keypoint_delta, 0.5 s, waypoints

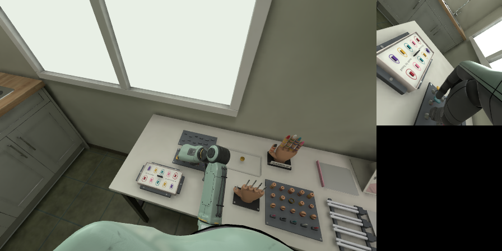R -1 779 442, 2 96 29, -93 -9 36, 11, tips 19 35 149, 21 77 150, 8 53 89, -13 48 80. Base. Head 41 49. Camera 847, 0 75 66, 100 0 0

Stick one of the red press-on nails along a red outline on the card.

R545508493513491522504490525t500501500i500500500m500500501r500500500 B500500500 E499500
